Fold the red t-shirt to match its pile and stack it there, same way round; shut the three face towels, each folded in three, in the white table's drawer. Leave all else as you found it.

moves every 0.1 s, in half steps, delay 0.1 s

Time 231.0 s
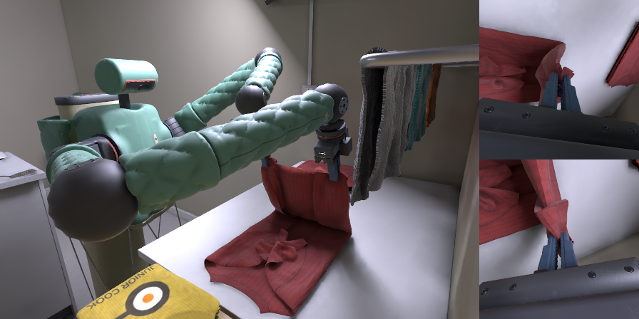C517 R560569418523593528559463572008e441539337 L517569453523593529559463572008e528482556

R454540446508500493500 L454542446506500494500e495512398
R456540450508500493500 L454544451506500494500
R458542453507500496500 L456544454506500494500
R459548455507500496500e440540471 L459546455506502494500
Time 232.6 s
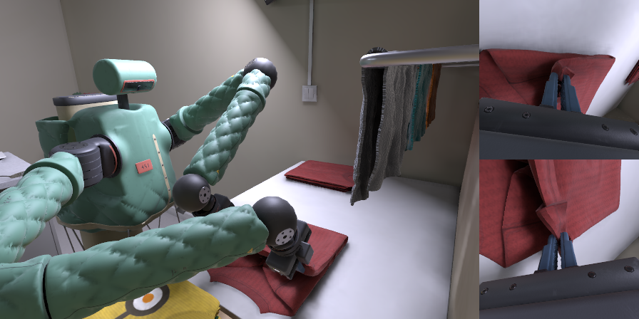C517 R532607384536582545552443563008e394564317 L490607418536582545551442564007e515497493

hold
hold
hold
R499496503 L499496503
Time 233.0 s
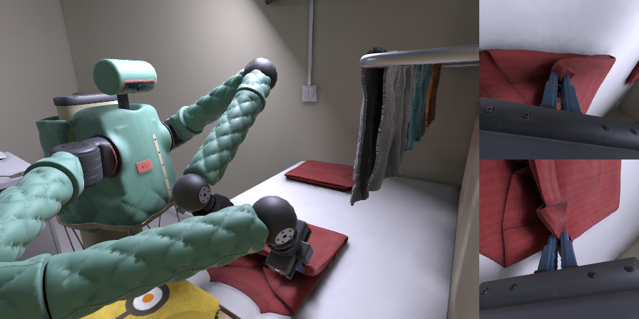C517 R532607384536582544552443563008e394564317 L490607418536582544551443564007e515497493

R499496505 L500496504
hold
R500496504
L499498503
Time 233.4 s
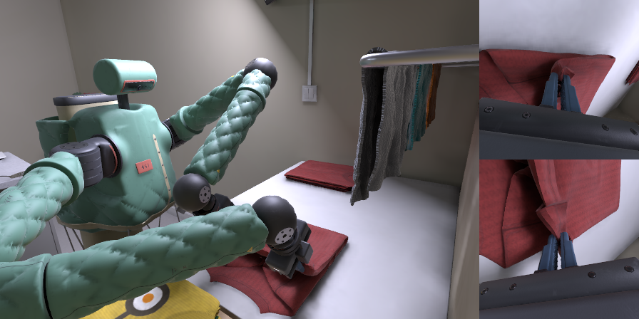C517 R532607384536582544552443564008e394564317 L490607418536582544551443564007e516497493

hold
hold
R496498500502500496500 L497498502502500499500
R493500497506500494500 L495502499505500497500
R489504490509500492500 L492506495509500492500
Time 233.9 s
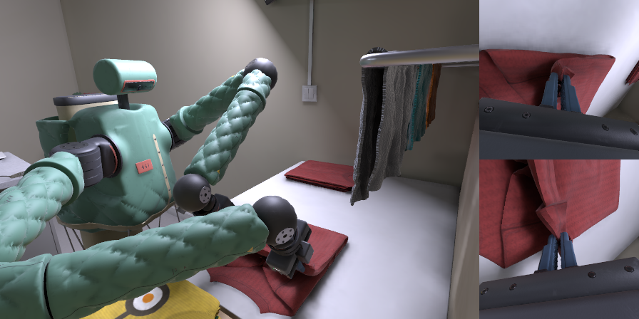C517 R532607384537581545551442563008e394564317 L490607419537582545551442563007e515497493

R486508485513500490500 L490508492513500487500
R482512483515500486500 L489510490515500486500
R482510483517500485500 L489510490515500486500
R485508486513500487500 L491510494514500489500
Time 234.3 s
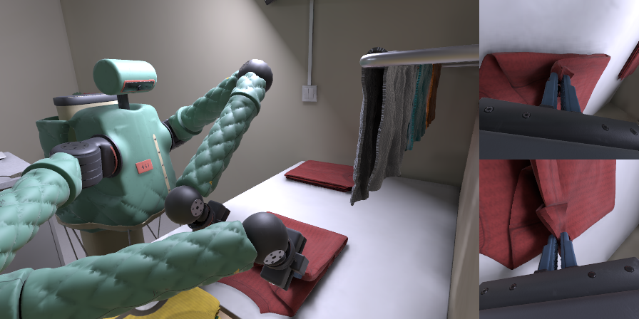C517 R529610380543573553546432557007e384569316 L488610416543573553546432557007e508499482

R490506492511500491500 L492506495511500491500
R493502497 L496502498506500494500
R497500499503500498500 L498500501
hold
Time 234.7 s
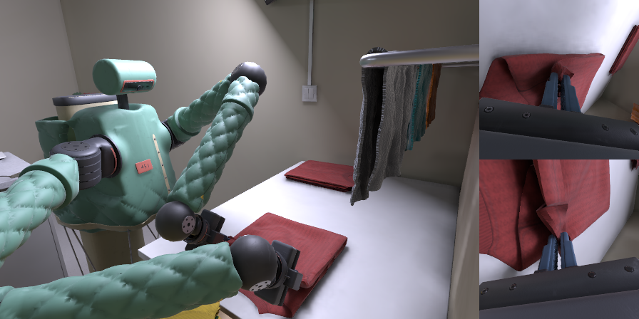C517 R528612378547567557542426552007e380571316 L487611415547567557542426552007e505501477

hold
hold
R497496502500500500505 L498496501500500500505
R496496500500500500516 L497496502500500500516
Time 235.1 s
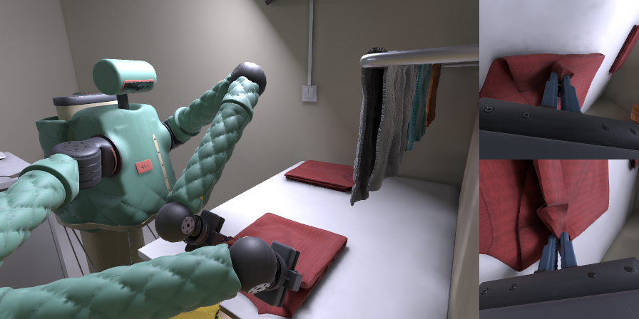C517 R528612378547567558542425552007e380571316 L487611415547567557542426552007e505501477

R493494497 L493496497
R490490492498500501522 L489490490500500500526e487506482
R479470477493500504500 L479470477493500504500
R469448468487500510509 L469448468487500510508
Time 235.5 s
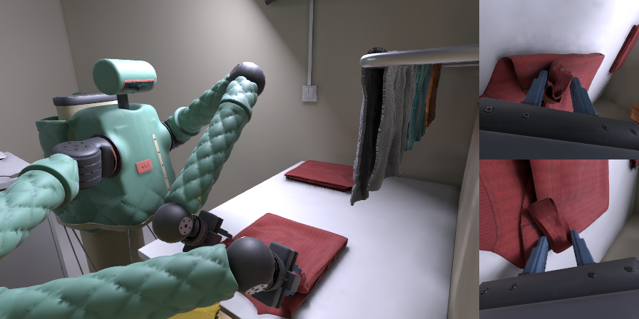C517 R526611376546567558543426552037e378571316 L485610413547567557543426552038e504501476

R473434474480500514500 L473436474483500515500
R487432489478500518504 L487434489480500517504
R502438508477500521500e549464501 L505438504476500519500
R509440518474500523504 L513442513474500523504e551486572
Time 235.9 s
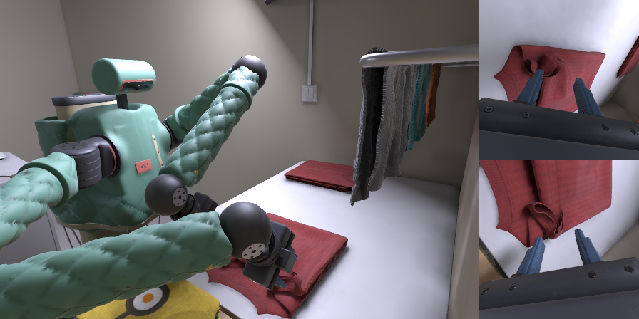C517 R522598371539579548550439561051e378564315 L481598408539579548550438561050e506495482

R514448527472500524500 L517450520474500523500
R516456530473500521503 L519458524474500523504
R518472534475500520500 L523474526475500520500
R523484538476500519503 L528486530476500519500
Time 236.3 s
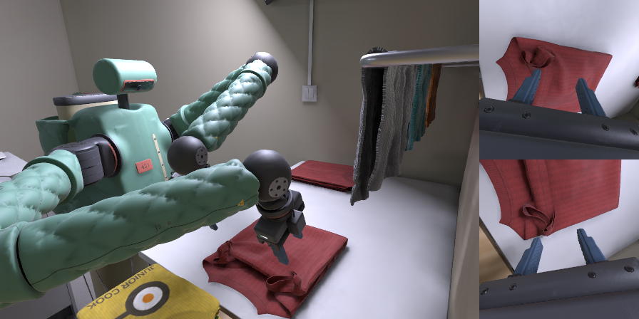C517 R525589376526591531558460571058e392555316 L485589412525592531558460571058e517492501

R531492547478500518500 L533494539480500517500
R537498557480500517500 L540498546482500516505e556530588
R544500569482500516500e608478535 L546500554482500516500e555532598
R548502572483500515504e609478541 L550500559482500516500e552538602
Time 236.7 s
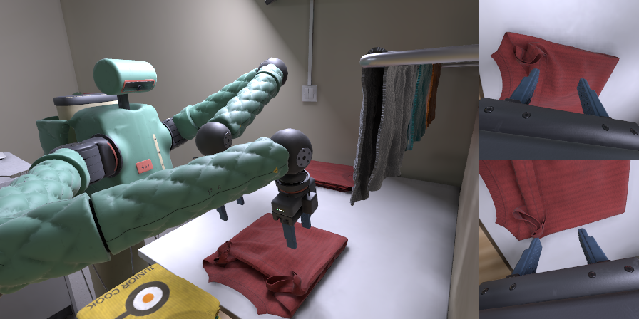C517 R532588387514598516562479576061e410550321 L493588420514598516562478575063e529495520

R541502564486500511500e597484540 L544502553485500514500e544538588
R532502549489500509500 L532502541489500509500
R516498526 L515502521496500505500
R502496508498500501500
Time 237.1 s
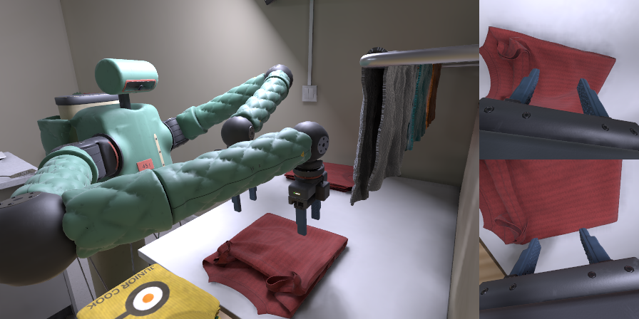C517 R540589398506600507563491577065e428545329 L501589430506600507563491577063e537500540

hold
hold
hold
hold
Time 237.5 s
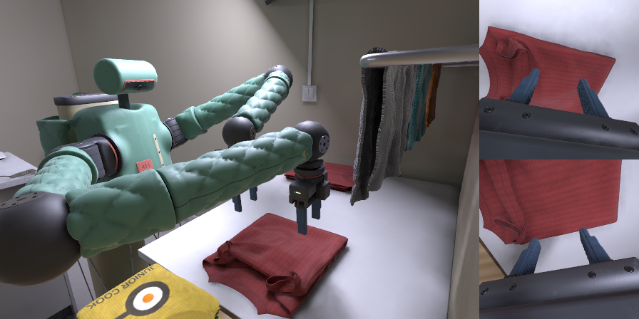C517 R540589398506600507563491577065e430545329 L501589430506600507563491577063e537501542

R501498506 L500496504
L500496504
R500496504
hold
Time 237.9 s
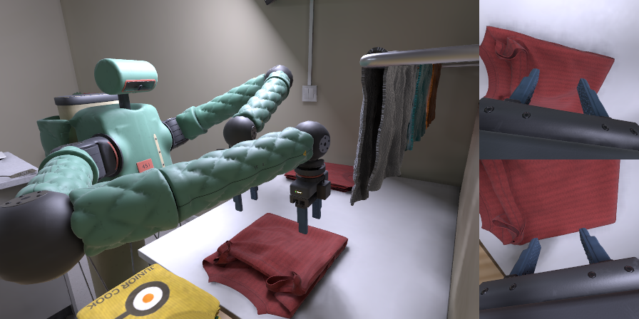C517 R540589399506600507563491577065e430545330 L502589430505600507563491577063e538501542

R499496503
hold
B500500505
B500500518
B500500535
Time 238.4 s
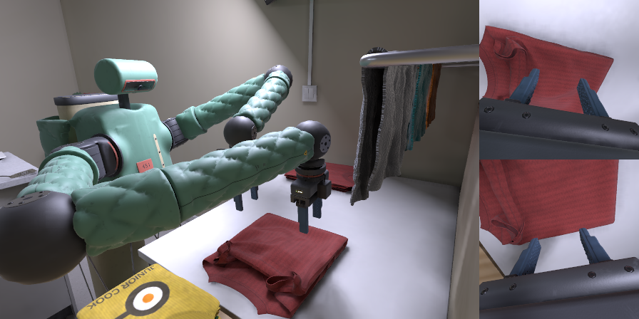C517 R542589401506600507562491578065e431545330 L502589432505600507562491578063e537501543

B500500551
B500500562
B500500562
B500500558
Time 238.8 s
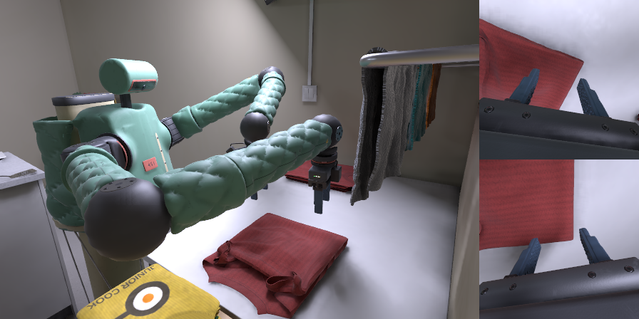C517 R557589428504600508550491586065e456545339 L514589452504600508550491586063e532501565

B500500547
B500500533
hold
hold
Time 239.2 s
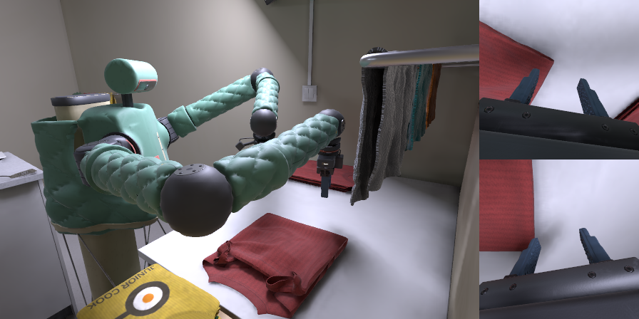C517 R566589449503600508539491592065e478545351 L520589469503600508539491592063e523501585

hold
hold
hold
R497498499497486499500 L498498501498502501500
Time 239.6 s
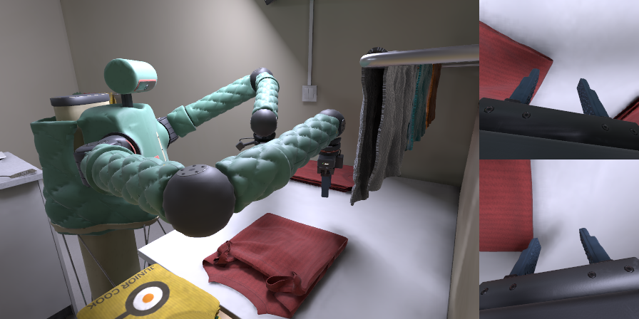C517 R566589449503600508539491592065e479545352 L520589468503600508539491592063e523501586

R497500490497468499497 L498500497497504502497
R496502481497450499500 L500504493497504502500
R495504477497436499500 L502506492494506501500
R494508478495432499500e499508498 L501508490492506502500
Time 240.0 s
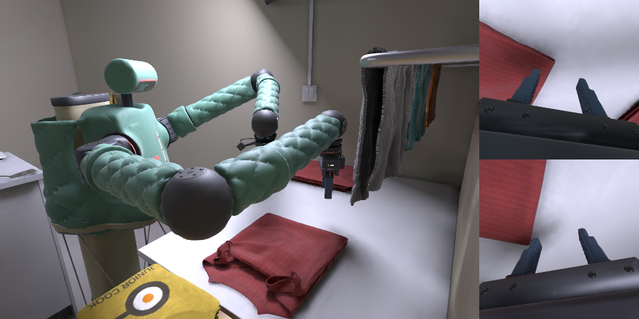C517 R565590446502600507513493599062e479546351 L520590467502600506542493591060e524502586

R493510481495430499495 L502508492493506504497
R493508481495430499500 L502510492495508503500
R495510480495430499500 L501512490494508501500
R495510480495430499500e498514497 L501512490492508502500
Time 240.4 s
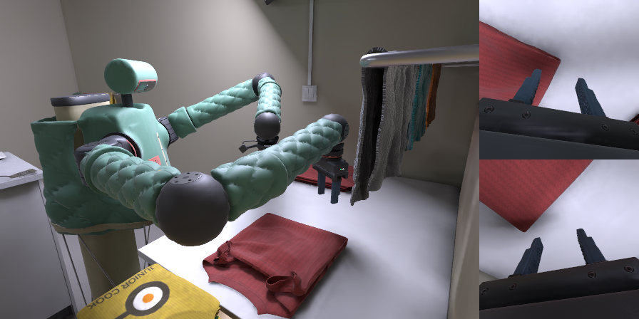C517 R565592441500600504463496593057e477548349 L521592465500600502546498589057e525506587

R495512480495428499496e499510498 L504512491493506504495
R495512480495428499500e499510498 L504512491493506504500
R494512483495430499500e499512498 L504514491492508502500
R494512483497428502500e504514502 L505514492494508501500
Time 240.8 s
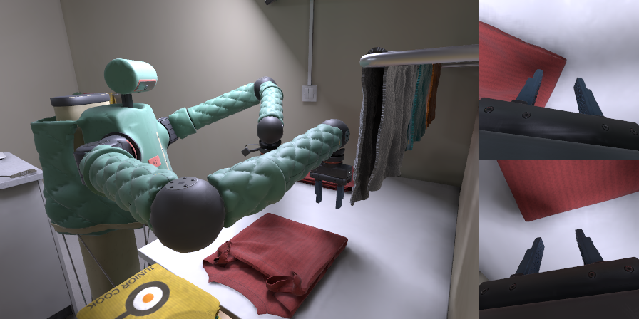C517 R564596437500600501422499563053e475549348 L522596462498600497551504586052e527511587

R494516483498428508500e504512502 L505516492495506503500
R496516481499430510500 L504518491495506503500
R496520481499428510497 L505520492495508503497
R495520484498428508500 L506520491495508503500
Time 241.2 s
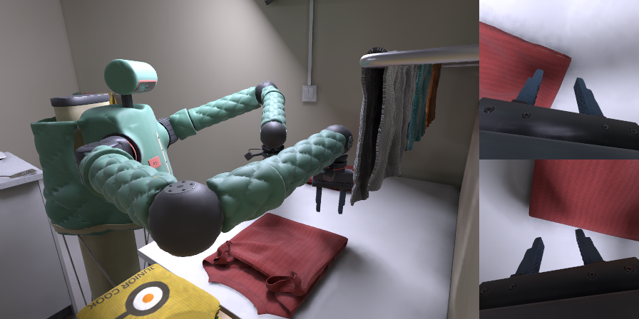C517 R563599433495600498401495515053e474550347 L523600460495600493555508583052e529516587

R493522485498428508500 L506522491495506503500e512534493
R493522485498430508500 L506524491495506503500e512534493
R495524484499428510500 L506524491495506503500e512538493
R496526486499430510500 L506528491493508504500e510540494
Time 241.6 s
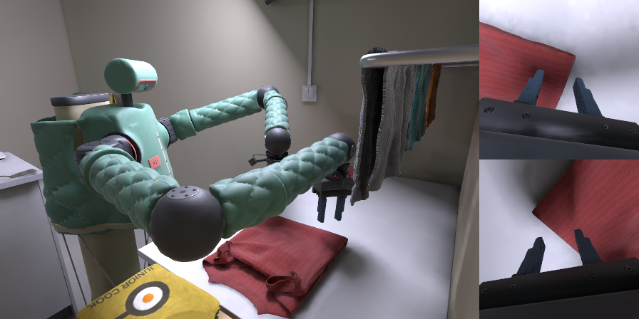C517 R563605429491599493407489465050e475553347 L525605458493599490559513580049e530521587

R494526487498430508500 L506528491493508504500e510542494
R495522491497444507497 L506520494497506502497
R496514493499460505500 L502514496498504501500
R498506497499478503500 L502506499
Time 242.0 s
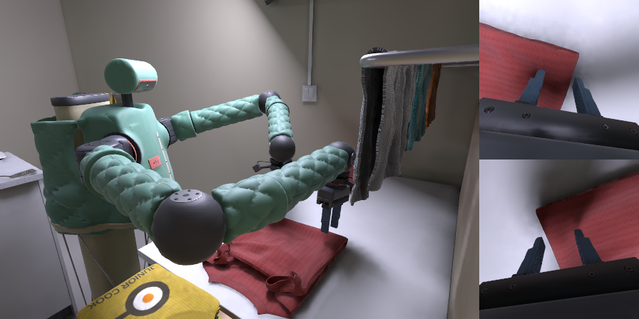C517 R562611426489599487432483428048e475554347 L527611456490599487562517576046e532527587

L500500500498500501500
L498496501
R498496504500500500500
hold
hold
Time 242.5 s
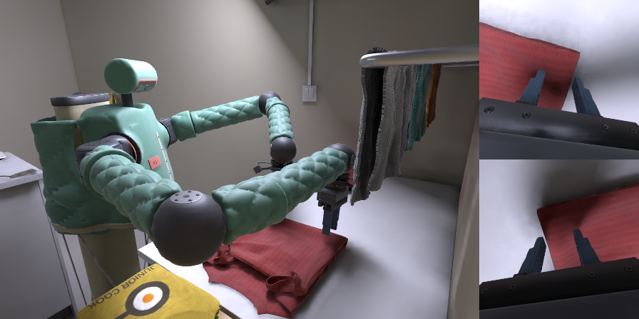C517 R562611426489598487438483424047e475555347 L527611456489598486562518576046e532529587

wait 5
R499502503 L498502501
R501508502 L501510502
R504518502 L504518502
R504524502 L504524502
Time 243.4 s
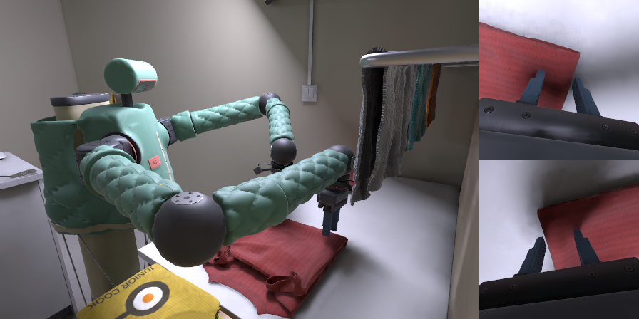C517 R562613426489598487437483424047e475555348 L527613456489598486562518576046e532529587

R500526504 L501526502
R497524502e510514508 L498526501
R497520502e510510508 L498520501
R498512501 L498514501
